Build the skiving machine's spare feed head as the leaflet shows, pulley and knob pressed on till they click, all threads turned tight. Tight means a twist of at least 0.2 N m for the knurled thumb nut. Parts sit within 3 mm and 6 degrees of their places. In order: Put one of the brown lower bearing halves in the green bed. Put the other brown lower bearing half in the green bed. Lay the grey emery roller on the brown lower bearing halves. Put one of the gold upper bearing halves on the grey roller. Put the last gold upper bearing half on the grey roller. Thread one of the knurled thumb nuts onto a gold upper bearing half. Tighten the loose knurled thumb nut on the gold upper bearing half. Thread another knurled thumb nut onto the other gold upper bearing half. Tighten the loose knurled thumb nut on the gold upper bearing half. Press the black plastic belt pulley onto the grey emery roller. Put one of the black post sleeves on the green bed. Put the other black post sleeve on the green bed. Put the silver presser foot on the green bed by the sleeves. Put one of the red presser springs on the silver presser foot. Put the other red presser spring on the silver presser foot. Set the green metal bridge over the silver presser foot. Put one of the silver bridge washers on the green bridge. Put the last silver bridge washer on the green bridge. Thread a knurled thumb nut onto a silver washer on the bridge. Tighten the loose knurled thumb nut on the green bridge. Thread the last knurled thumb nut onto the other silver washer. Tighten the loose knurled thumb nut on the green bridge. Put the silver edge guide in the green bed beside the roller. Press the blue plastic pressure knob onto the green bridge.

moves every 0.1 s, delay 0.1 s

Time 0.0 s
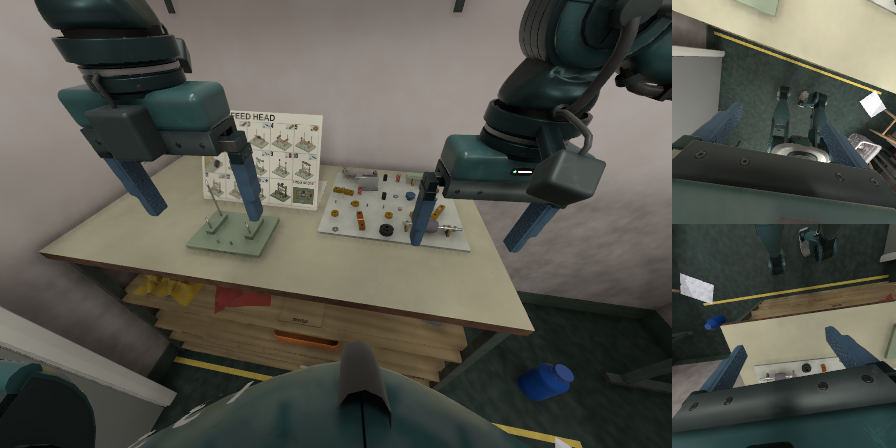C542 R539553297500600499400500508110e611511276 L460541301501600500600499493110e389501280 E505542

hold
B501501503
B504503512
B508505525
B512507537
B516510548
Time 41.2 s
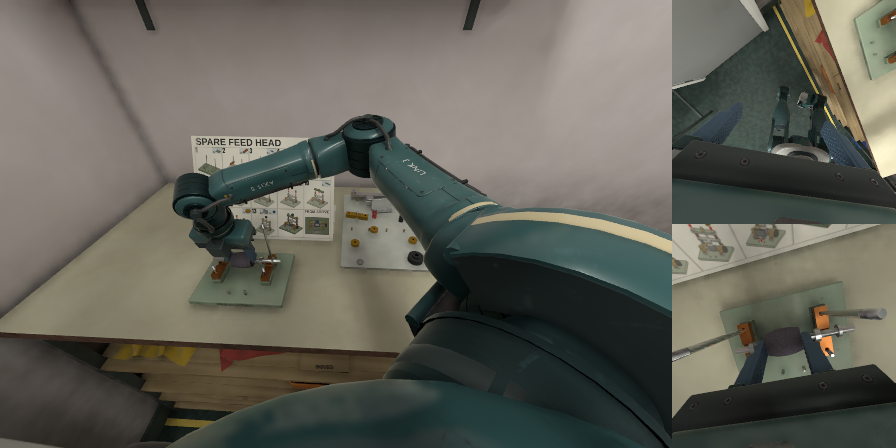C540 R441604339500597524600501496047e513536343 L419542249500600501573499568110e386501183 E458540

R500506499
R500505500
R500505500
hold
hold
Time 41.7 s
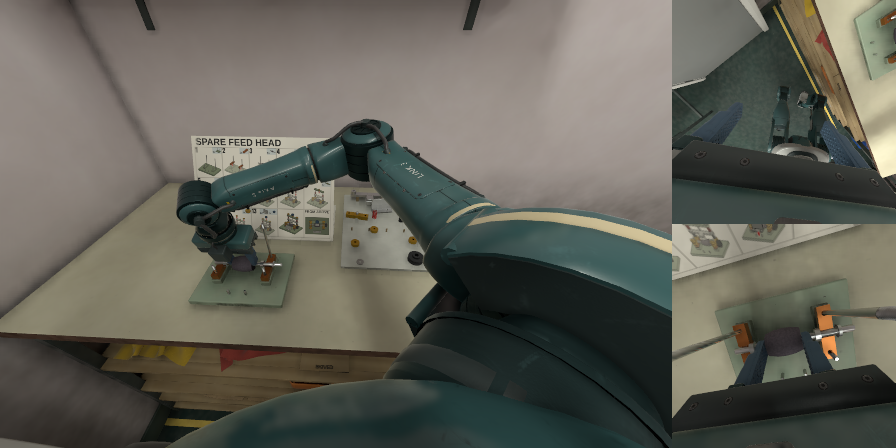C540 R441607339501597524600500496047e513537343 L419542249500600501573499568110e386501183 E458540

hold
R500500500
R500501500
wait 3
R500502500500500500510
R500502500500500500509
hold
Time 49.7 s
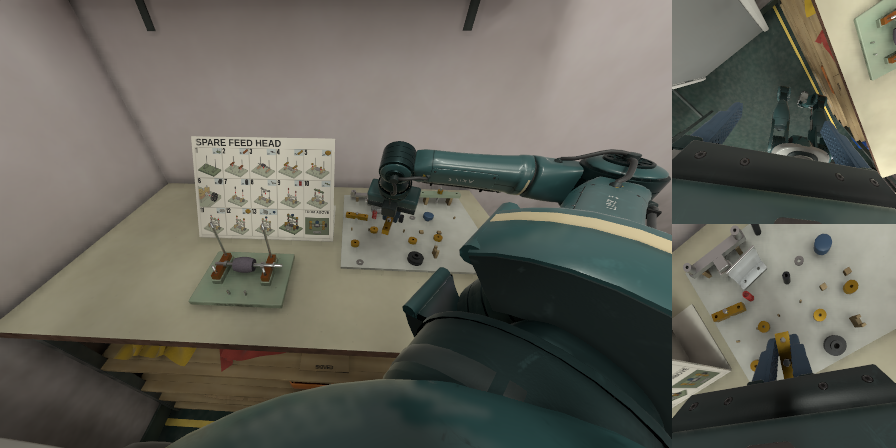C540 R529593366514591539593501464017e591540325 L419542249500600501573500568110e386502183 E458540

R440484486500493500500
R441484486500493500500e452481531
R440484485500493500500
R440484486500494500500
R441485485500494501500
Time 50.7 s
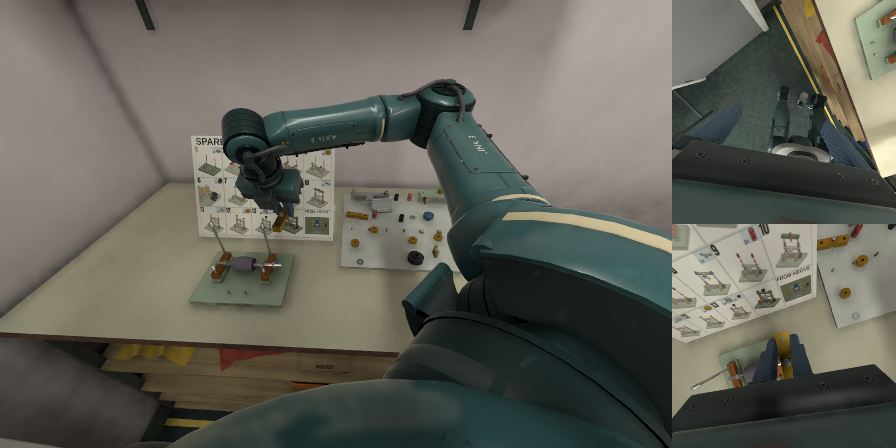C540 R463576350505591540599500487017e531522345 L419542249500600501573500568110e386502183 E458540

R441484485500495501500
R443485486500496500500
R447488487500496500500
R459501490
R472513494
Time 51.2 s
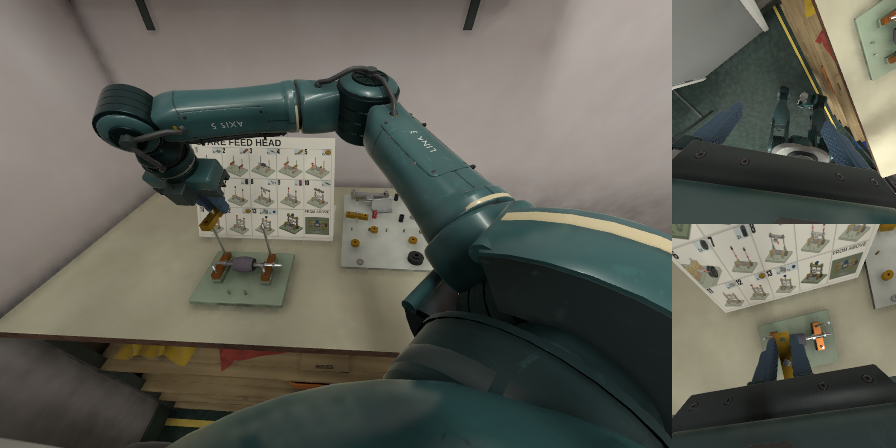C540 R432569341502592540600500495017e503520336 L419542249500600501573500568110e386501183 E458540

R486516498
R496513500
R500507500
hold
hold
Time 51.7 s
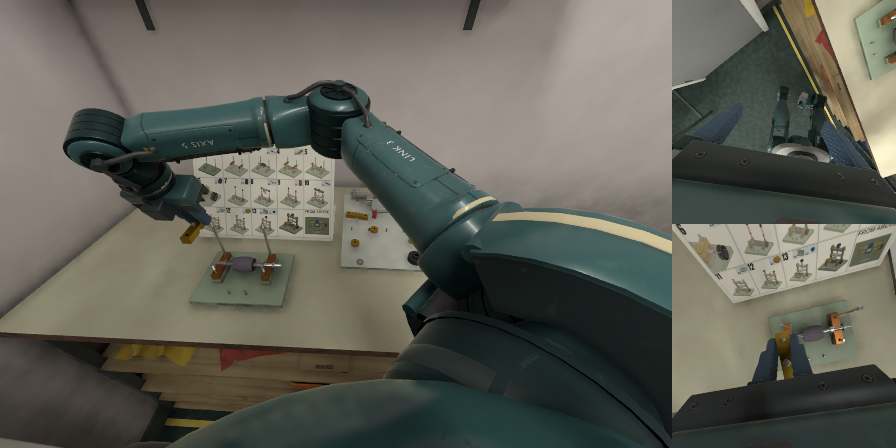C540 R427575340501592540600501495017e500523335 L419542249500600501573499568110e386501183 E458540

hold
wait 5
R500501504
R500503507
R500505510
R500505510501500500500
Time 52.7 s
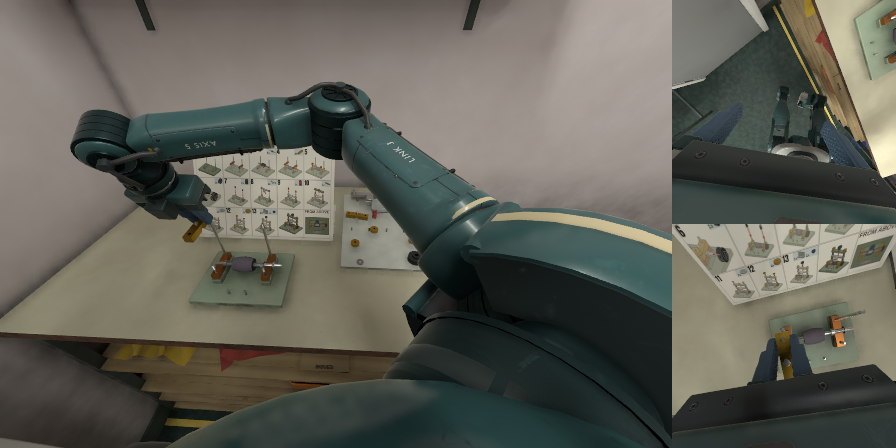C540 R427577343501592540600501495017e500524335 L419542249500600501573499568110e386501183 E458540

R500503508
R500502504
R500503501
R500505500
R500505500
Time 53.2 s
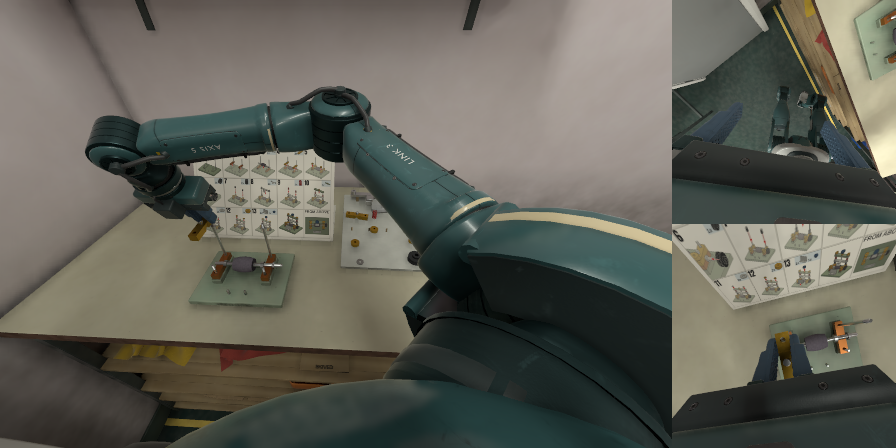C540 R426579345501591541600501495017e500525336 L419542249500600501573499568110e386501183 E458540

R500505500
R500503500
hold
hold
R500502499
R500505500
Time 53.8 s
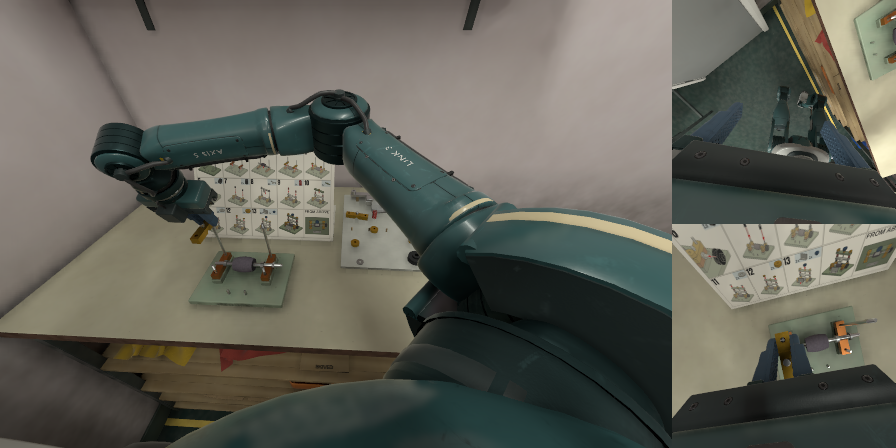C540 R426580345501591541600501495017e500526336 L419542249500600501573499568110e386501183 E458540

R500507500
R500507500
hold
hold
hold
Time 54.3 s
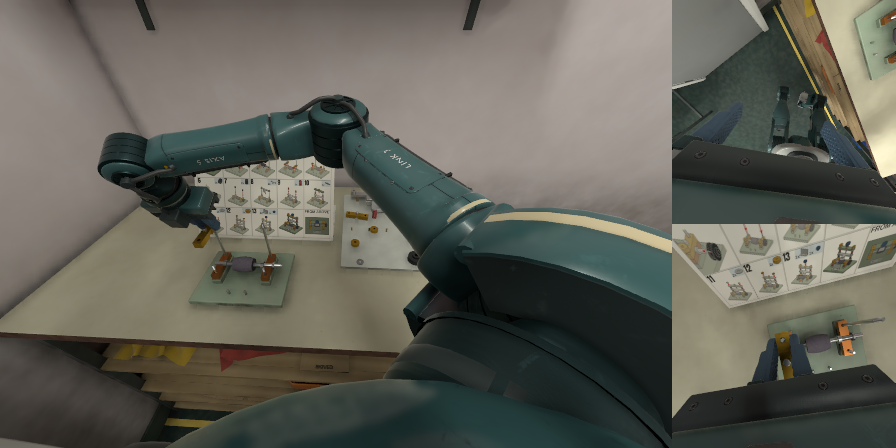C540 R426584345501591541600501495017e500527336 L419542249500600501573499568110e386501183 E458540

hold
R500507500
R500516500
R500525500
R500529499
R500527499
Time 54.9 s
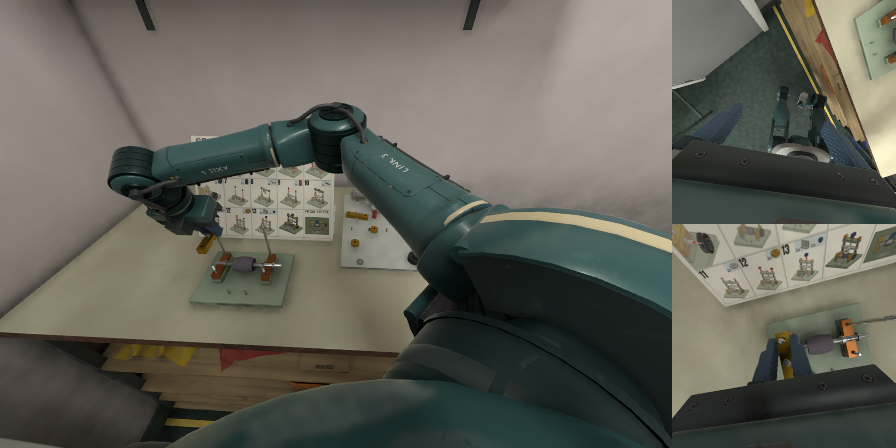C540 R426592345501591541600501495017e499532336 L419542249500600501573499568110e386501183 E458540

R500521500
R500515500
R500511500
R500509500
R500508500
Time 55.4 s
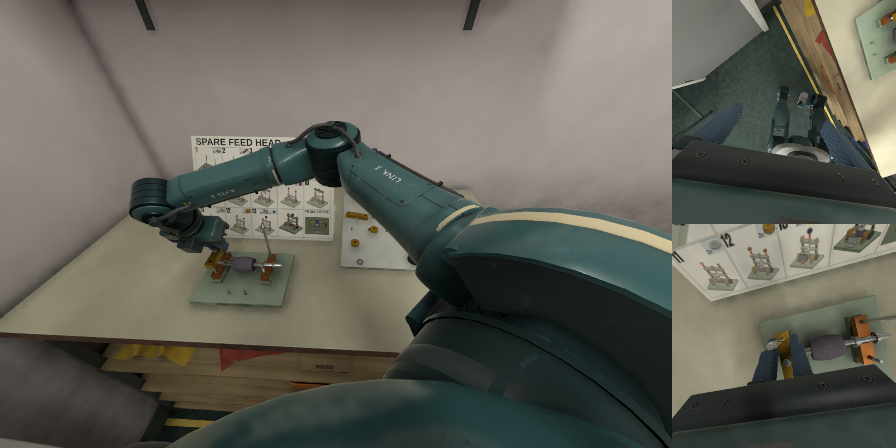C540 R426602345501591541600501495017e499537336 L419542249500600501573499568110e386501183 E458540

R500508500
R500507500
hold
R500501499
hold
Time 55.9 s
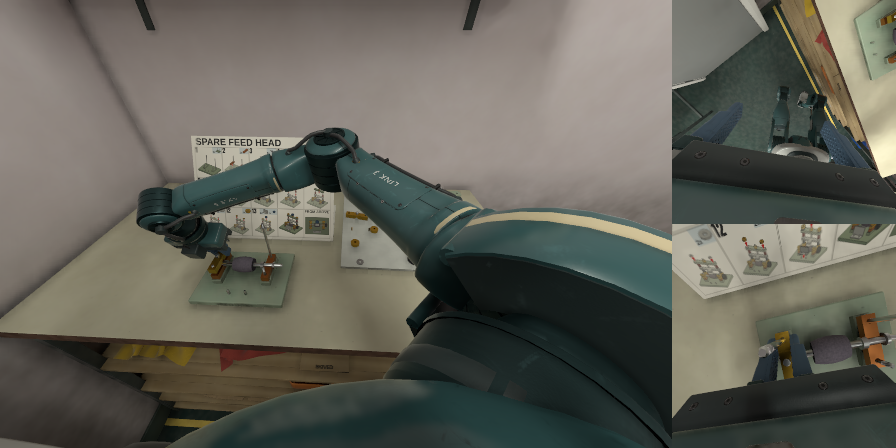C540 R426605345501591541600501495017e498538336 L419542249500600501573499568110e386501183 E458540

hold
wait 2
R499500500
R499501500
R500503500
R500505500
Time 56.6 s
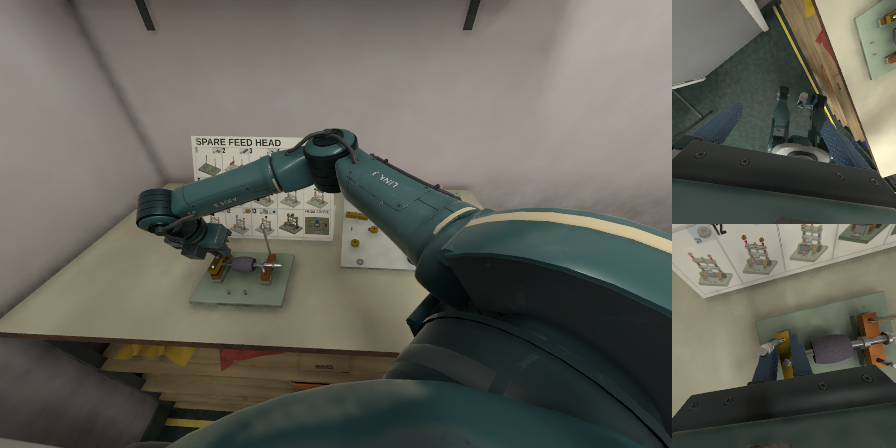C540 R426606345501591541600501495017e498539336 L419542249500600501573499568110e386501183 E458540

R500505500
R500503500
hold
hold
R500501500500500500510
R500501500500500500508
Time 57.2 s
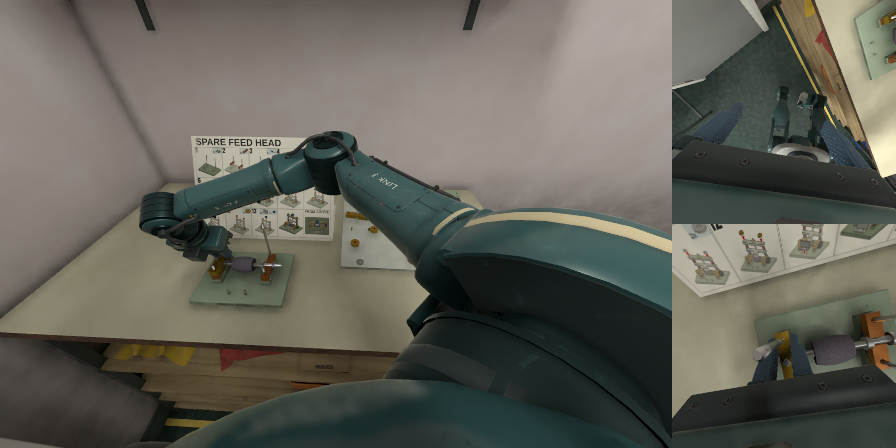C540 R426607345501592540600501495020e498540336 L419542249500600501573499568110e386502183 E458540

hold
hold
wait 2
R499492496e499492499
R500483491
R501474486
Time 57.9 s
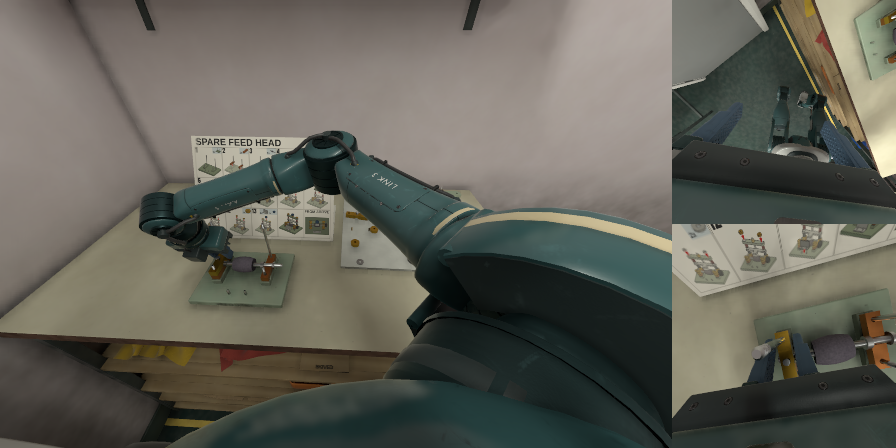C540 R426605344501591541600501495025e498537336 L419542249500600501573499568110e386501183 E458540

R505467482500498500500
R519464480500494500500
R534467480500490500503
R547481486500486500500
R556493493500483500500
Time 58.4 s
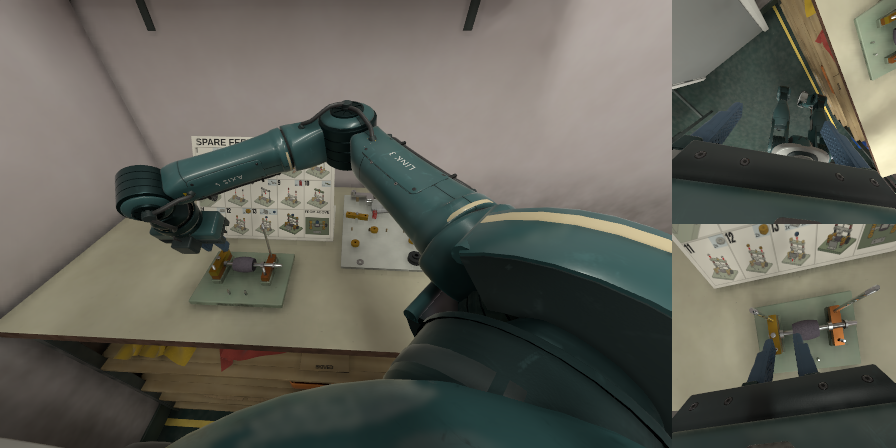C540 R437588334496591541600502507028e512527341 L419542249500600501573499568110e386502183 E458540

R560501501500480499500
R560504508500479499500e576501510
R556504519501478500500
R550503530501477499500
R544503540500476499500
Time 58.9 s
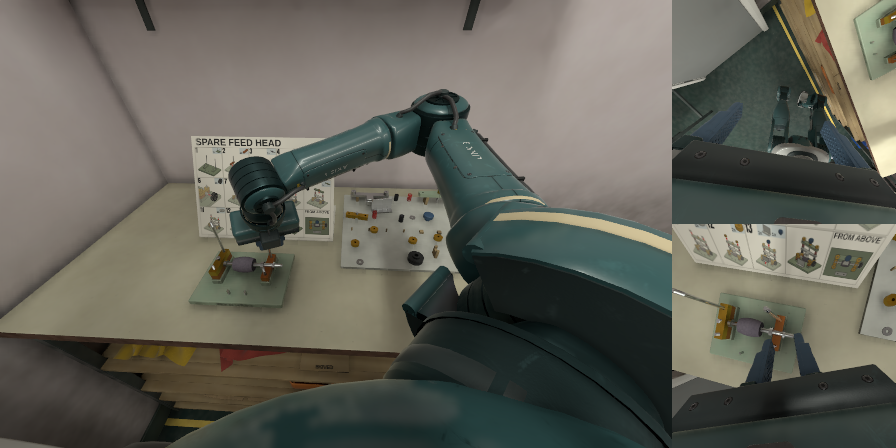C540 R468588339479590537589502545028e554530345 L419542249500600501573499568110e386502183 E458540

R538503546500476500500
R536503550501476500500
R534502550501476500500
R533502550501477499500
R534503550501478499500
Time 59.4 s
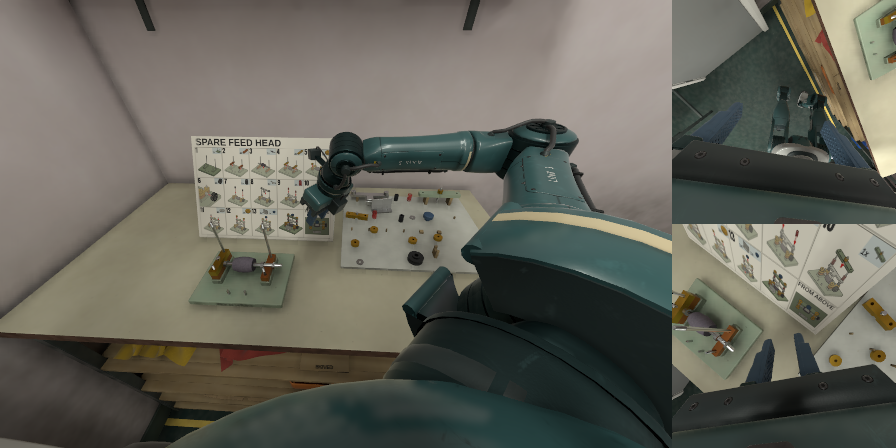C540 R488589365464590525560502580028e582537333 L419542249500600501573499568110e386502183 E458540

R534503550501479500500
R533502550501481500500
R531503547500484500500
R529505543500487500500e489497507
R522514532501492500500e489497506
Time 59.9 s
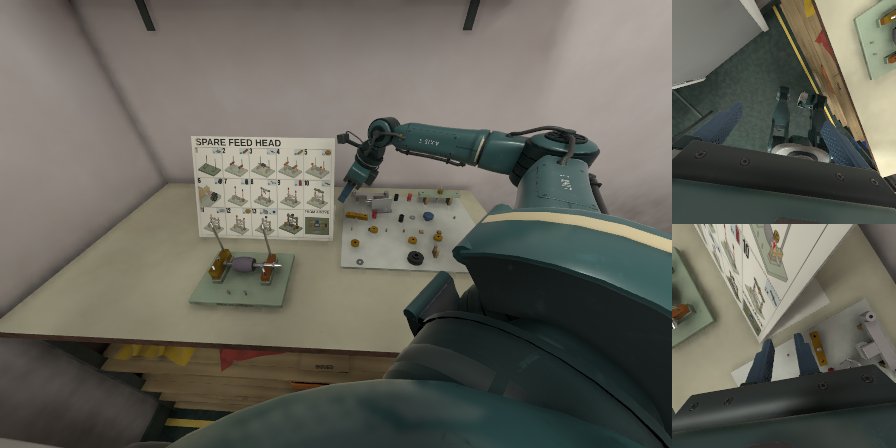C540 R506591393457590511530502596028e582538333 L419542249500600501573499568110e386501183 E458540

R513521520
R506519510501499499500
R502514503
R501507500
hold
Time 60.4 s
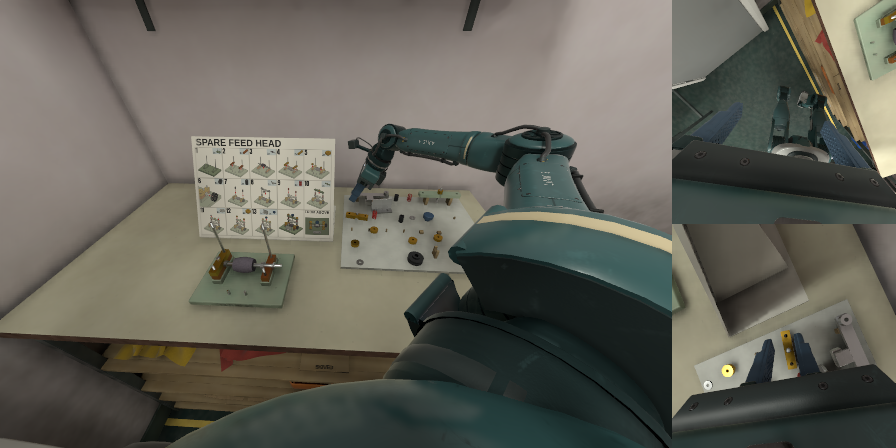C540 R511600400457590509524502597028e579539335 L419543249500600501573499568110e386502183 E458540

hold
hold
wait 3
R499504500
R498510500
R497515500
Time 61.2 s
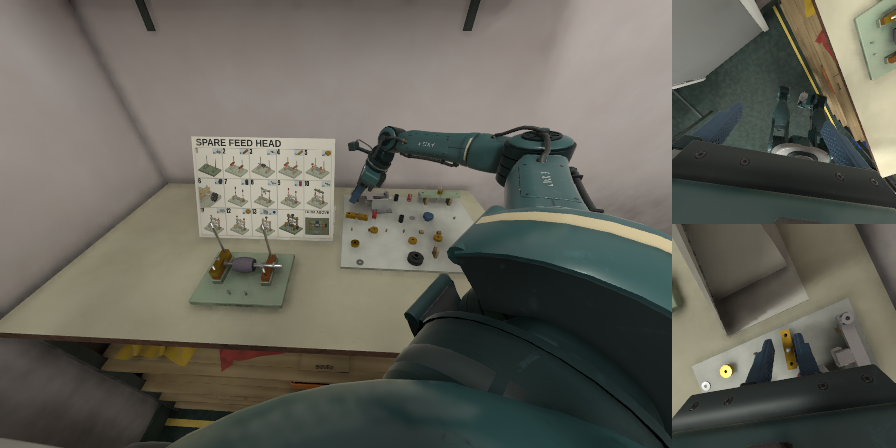C540 R511601400457590510525501597028e579539335 L419543249500600501573499568110e386502183 E458540

R497518500
R498520501
R499519500
R499517500
R499514500
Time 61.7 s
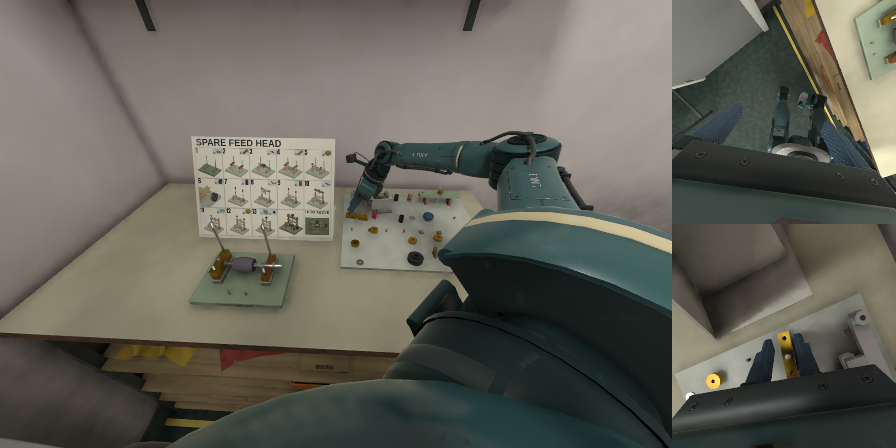C540 R510611400457590509525502597028e576541337 L419543249500600501573499568110e386502183 E458540

R500510500501500500500
R501506500
R501503500
hold
hold
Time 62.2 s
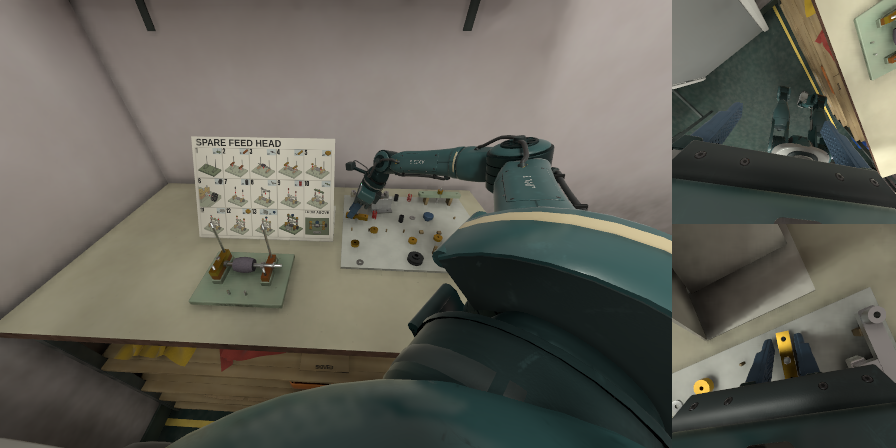C540 R510615400457590510525501597028e576542337 L419543249500600501573499568110e386502183 E458540

R500500500500500500471
hold
hold
hold
hold
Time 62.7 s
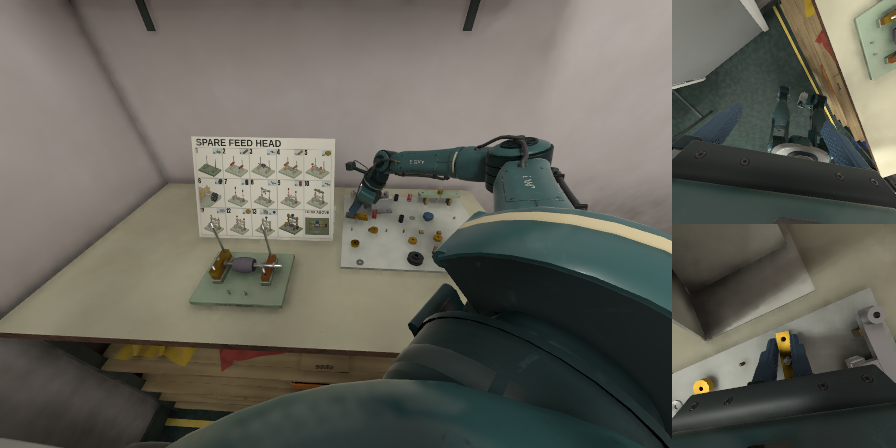C540 R510615400457590510525501597017e576542337 L419543249500600501573499568110e386502183 E458540

hold
R500492500
R500482500
R500470500
R499461499500501500500
R499453498500503500500
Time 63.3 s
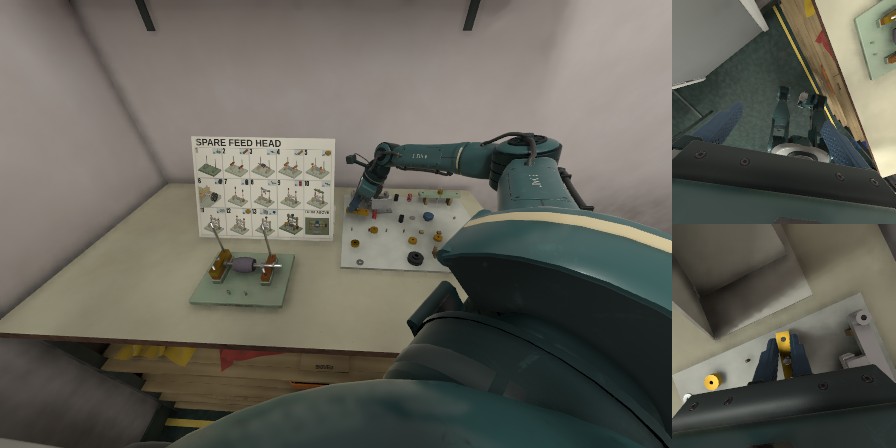C540 R510606400457590511525501597017e578540336 L419543249500600501573499568110e386502183 E458540

R497447495499506501500
R491447486500513501500
R484454475500519500500
R477466463500523500500
R473478456500525501500
